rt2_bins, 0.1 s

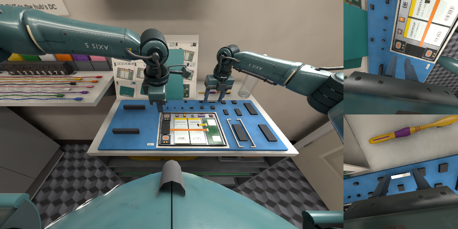R 565 -207 30, 1 1 -100, 0 -100 -1, 62. L 433 41 101, 16 0 -99, -99 0 -16, 21. Base. Head 0 46. Camera 110 0 388, 70 0 -72, 0 -100 0

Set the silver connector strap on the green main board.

0 128 128 128 128 128 128 150 147 137 140 128 105 128 123 128 128 128 128 128
